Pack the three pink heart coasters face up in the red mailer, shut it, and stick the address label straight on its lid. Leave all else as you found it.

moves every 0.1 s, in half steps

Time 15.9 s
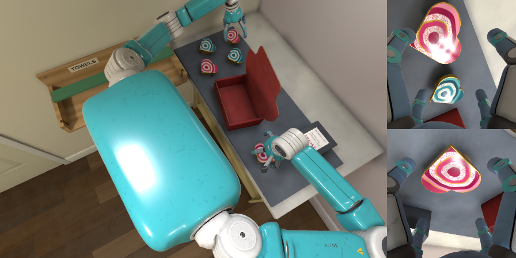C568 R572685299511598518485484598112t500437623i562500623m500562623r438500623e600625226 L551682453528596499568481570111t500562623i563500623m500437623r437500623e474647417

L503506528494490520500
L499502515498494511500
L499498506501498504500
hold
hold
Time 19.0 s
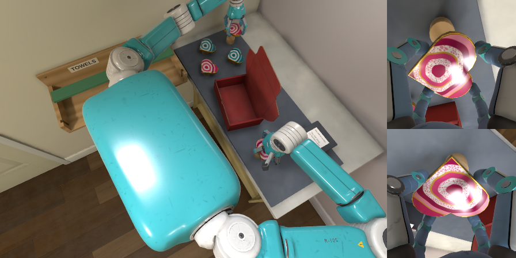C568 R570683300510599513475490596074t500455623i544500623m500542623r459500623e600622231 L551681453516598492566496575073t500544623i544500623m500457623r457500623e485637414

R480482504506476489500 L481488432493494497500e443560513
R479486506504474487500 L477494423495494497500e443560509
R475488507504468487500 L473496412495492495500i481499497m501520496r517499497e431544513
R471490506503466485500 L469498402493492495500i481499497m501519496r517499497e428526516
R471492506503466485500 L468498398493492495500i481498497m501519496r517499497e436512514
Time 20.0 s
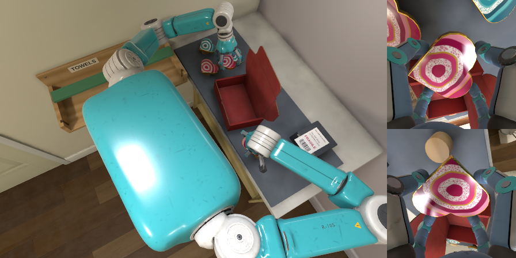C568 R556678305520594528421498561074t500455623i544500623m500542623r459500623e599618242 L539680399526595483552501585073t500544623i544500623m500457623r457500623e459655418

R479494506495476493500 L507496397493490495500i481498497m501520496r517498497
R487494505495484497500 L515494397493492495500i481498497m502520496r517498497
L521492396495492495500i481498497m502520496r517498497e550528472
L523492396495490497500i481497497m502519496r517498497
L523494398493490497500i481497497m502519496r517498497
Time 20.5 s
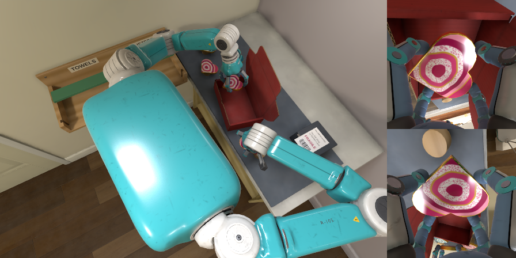C568 R554678306519594528415502553074t500455623i544500623m500542623r459500623e599617246 L544679370532593480544504590073t500544623i544500623m500457623r457500623e469662412

L520494411495492495500i481497497m502520496r517497497e548506475
R498498498 L517494430495494495500i481497497m502520496r517497497e538490487
L510494457498496498500i481497497m502520496r517497497e523490494
Rm501483497r517500497 L503496483i481497497m502519496r517497497e511496496
Rm501483497 Li481497497m502519496r517497497
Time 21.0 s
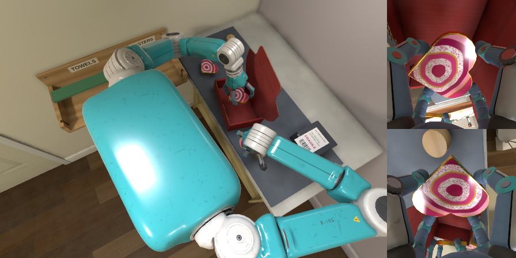C568 R554678306519594528415502553074t500455623i544500623m500542623r459500623e599617246 L547678357534592479540506591073t500544623i544500623m500457623r457500623e478662408

Rm501483497 Li481497497m502520496r517497497
Rm501483497 Li481497497m502520496r517497497
Rm502483497 Li481497497m502520496r516497497
Rm502483497 L498500498t500490499i481497497m502519496r516497497
Rm502483497 L501508496505500507500i481497497m502519496r516497497
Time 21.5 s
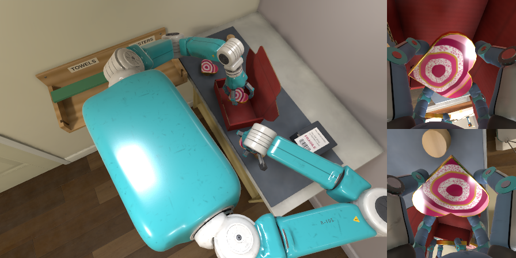C568 R554678306519594528415502553074t500455623i544500623m500542623r459500623e599617246 L547678357534592479541506591073t500544623i544500623m500457623r457500623e478662408

Rm502483497 L505516493509500515500i481497497m502520496r516497497
Rm502483497 L508526488514500522500i481497497m502520496r516497497e541476490
Rm502483497 L508536486517500527500i481497497m502520496r516497497e549462491
Ri481500496m502483497 L510542488518500529500i481497496m502519496r516497497e552460486
Rm502483497 L510548490517498527500i481497496m503519496r516497497e550466482
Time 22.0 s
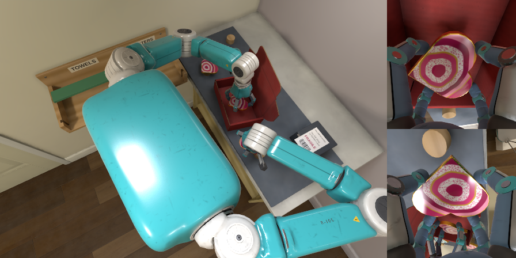C568 R554678306520594528415502553074t500455623i544500623m500542623r459500623e599617246 L549688355514599491540503592073t500544623i544500623m500457623r457500623e489655405

Rm502483497 L505554495516498521500i481496496m503520496r516497497e538472485
Rm502483497 L502554498512500518500i482496497m503520496r516497497e526486485
Rm502483497 L500542498i482496497m503519496r516497497e512502488
Rm502483497 L498528498502500502500i482496497m503519496r516497497
Rm502483497 Li482496497m503520496r516496497
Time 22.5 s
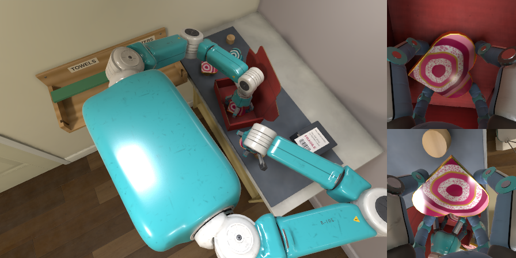C568 R554678306519594528415502553074t500455623i544500623m500542623r458500623e599617246 L549701354500600500539500592073t500544623i544500623m500457623r457500623e495653401

Rm502483497 L498500498500500500500i482496497m503520496r516496497
Rm502483497 Li482496497m503519496r516496497
Rm502483497 Li482496497m503519496r516496497
Rm502483497 Lt500493499i487497498m502514498r511497498
Rm502483497 Lt500498500i496499500m501504500r503499500
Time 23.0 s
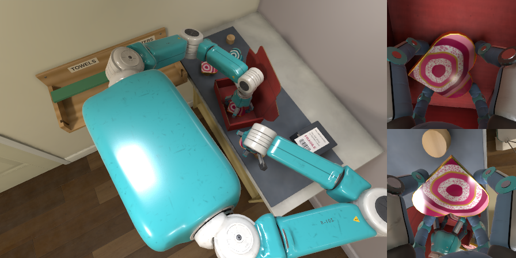C568 R554678306519594528415502553074t500455623i544500623m500542623r458500623e599617246 L549701354500600500539500592073t500544623i544500623m500457623r457500623e495653401

Rm502483497 L500496500t500501500i501500500m500499500r499500500
Rm502483497 Lt500502500i502500500m500498500r498500500
Rm503483497 L500488498t500503500i503500500m500497500r497500500
Rm503483497 L498468498497500494500t500504500i504500500m500495500r495500500
R499496504m503483497 L498444498494500489500t500512500i512500500m500487500r487500500
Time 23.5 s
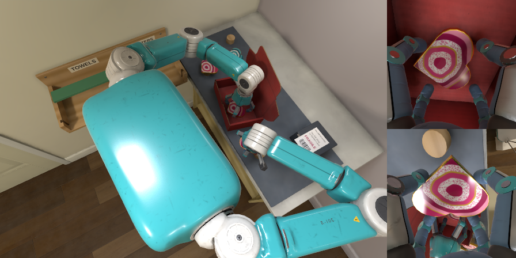C568 R554678306519594528415502553074t500455623i544500623m500542623r458500623e599617246 L549697354503600498539500592083t500549623i549500623m500452623r452500623e495652402

R494498523502500498500m503483497 L498418500489500486500t500515500i515500500m500484500r484500500
R491498547504500497500m503483497 L493408507489500484500
R487498572504500499500m503483497 L478428535489494486500
R485498590504498499500m503483497 L461458562492488491500i502500500
R484498597506498497500m503483497 L450486581493486497500
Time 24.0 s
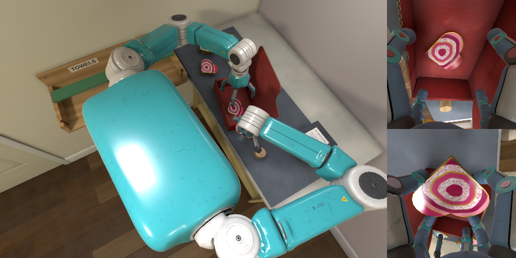C568 R552679321520593530415501553074t500455623i544500623m500542623r458500623e595619258 L545680361514599491535503593111t500563623i562500623m500438623r438500623e485645412

R484498597506500497500m503483497 L446500588496484499500
R484498595506500499500m503483497 L444508590496484499500
R483498591506500499500m503483497r516499497 L444508590496484501500
R488498574m503483497r516499497 L446508588496484501500
R491498551504500499500m503483497r516499497 L447508587496484501500
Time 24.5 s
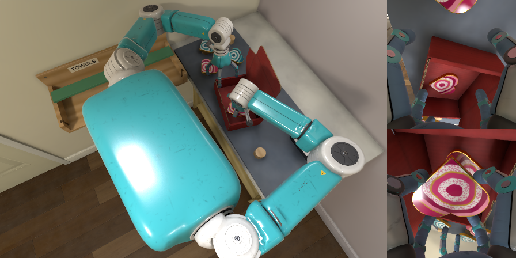C568 R549679348522592534415501553074t500455623i544500623m500542623r458500623e586621276 L529682388517598489519508598111t500563623i563500623m500438623r437500623e459644422

R495498525m503483497r516499497 L446508588496484501500
Rm503483497r516499497 L447506585498484500500
Rm503483497r516499497 L457504571498486500500
Rm503483497r516499497 L469502551498490500500
Ri482499496m503483497r516499497 L483500526
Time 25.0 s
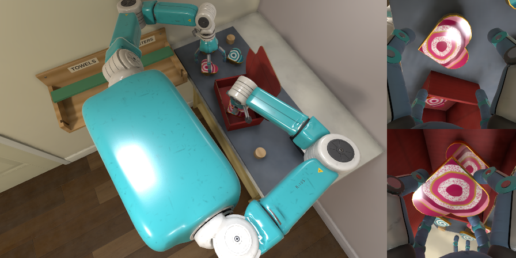C568 R548679350522591535415500553074t500455623i544500623m500542623r458500623e584621278 L518684407517598489508510599111t500563623i563500623m500438623r437500623e439639424

Ri482499496m503483497r516499497
Ri481499496m503483497r516499497
Rm503483497r516499497
R498498500498500500500m503483497r516499497 L500500498t500493500i495500500m500505500r505500500
R499504504493500503500m503483497r516499497 L502510498505500507500
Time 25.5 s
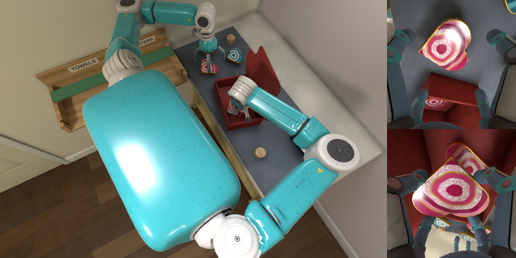C568 R548679350522591534415500553074t500455623i544500623m500542623r458500623e584621278 L518685407517598489508510599109t500561623i562500623m500439623r438500623e438639424

R502514508485500509500m503483497r516499497 L502520498509498515500i495500500m500505500r505500500
R504524511478500514500i481499497m503483497r516499498 L504530499512498520500i495500500m500505500r505500500
R505530515473500517500i481499497m503483497r516499498 L504536499514500520500i495500500m500505500r505500500
R505534515471500518500i481499496m503483497r516499497 L502536498511500514500t500499500i495500500m500505500r505500500
R505542513471500518500i481499496m503483497r516499497 L498530498506500509500t500498500i495500500m500505500r505500500
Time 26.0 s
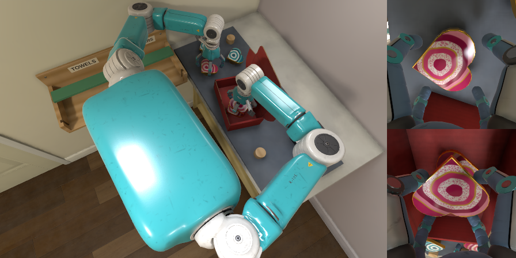C568 R549688353507599511415500553074t500455623i544500623m500542623r458500623e580626283 L519695407502600499506501600095t500555623i553500623m500447623r447500623e447643424

R502552510476500515500i481499496m503483497r516499497 L498516498t500497500i495500500m500505500r505500500
R501554504484498511500i482499497m503483497r516499497e476528523 Lt500496500i495500500m500505500r505500500
R500542500491500506500i482499497m503483497r516499497e484522513 Lt500496500i495500500m500505500r505500500
R500526500496500501500i481499497m503483497r516499497 Lt500496500i495500500m500505500r505500500
R500512498i481499497m503483497r516499497 Lt500496500i495500500m500505500r505500500
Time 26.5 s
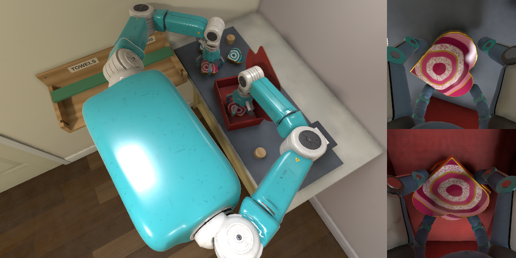C568 R550700354500600499415500552074t500455623i544500623m500542623r458500623e575633288 L519696407501600500506500600082t500550623i546500623m500454623r454500623e448644423

Ri481499497m503483497r516499497 Lt500496500i495500500m500505500r505500500
Ri481499496m503483497r516499497 Lt500496500i499500500m500505500r501500500
Ri481499496m503483497r516499497 Lt500495500i501500500m500505500
Ri481499496m503483497r516499497 Lt500499500i497500500m500502500r503500500
Ri482499497m503483497r516499497 Lt500495500i489500499m500509499r510500499
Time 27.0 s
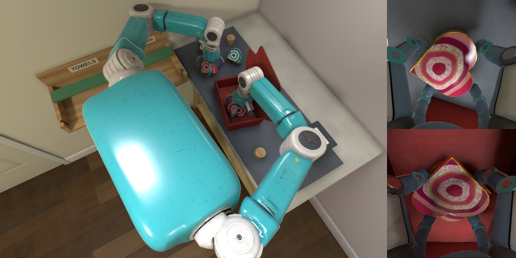C568 R550700354500600500415500552074t500455623i544500623m500542623r458500623e575633288 L519696407501600500506500600076t500547623i546500623m500457623r455500623e448644423

Ri482499497m503483497r516499497 Lt500490499i482500497m500516497r517500498
Ri481499497m503483497r516499497 Lt500487498i480500497m500519496r519500497
Rt500509499i487499498m502488498r511499498 L500490500i481500497
Rt500502500i496500500m501497500r503500500 L500470500500500498500
R498496500t500499500i501500500m500501500r499500500 L501444496497500494500t500489499
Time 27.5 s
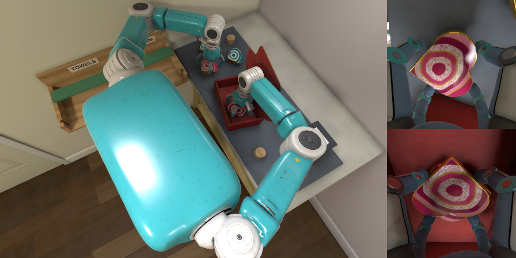C568 R550700354500600500415500552076t500454623i545500623m500543623r457500623e575633288 L519692408502600499506501600073t500545623i544500623m500458623r457500623e448643424

R498494500t500498500i502500500m500502500r498500500 L506424480494504491500
R498488498502500500500t500497500i503500500m500503500r497500500 L517422462493510487500
R498466498507500497500t500496500i504500500m500505500r495500500 L533448437495516483500
R498440498513500493500t500491500i510500500m500512500r488500500 L545476416494520481500
R499414496516500489500t500493500 L550490409495520483500
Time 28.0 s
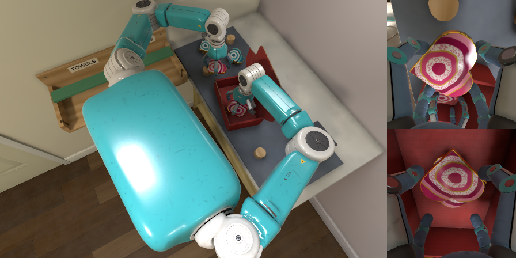C568 R550693354503600505415500552088t500448623i550500623m500549623r451500623e577630286 L526679394514599493517504598073t500545623i544500623m500458623r457500623e453640424

R499402486520498488500i506500500m500507500 L550496409495522483500
R508412456519488490500 L549496407494522481500
R516434424515480493500e559456424 L549496407494522481500
R521448406515476495500 L551496405496522480500
R522454400513474495500 L546498410497522482500
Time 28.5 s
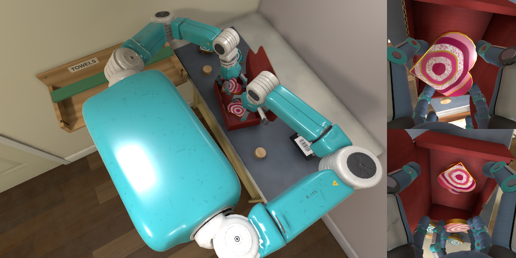C568 R553673340509597523409499541098t500444623i556500623m500556623r444500623e590617270 L540678369528595484538504592073t500545623i544500623m500458623r457500623e470647418

R521456398511474496500 L537498428497518486500
R522456400511474496500 L527496448496512489500
R522456400511474496500 L513496473
R520458404511474496500 L502496491500502498500
R518466421509478496500
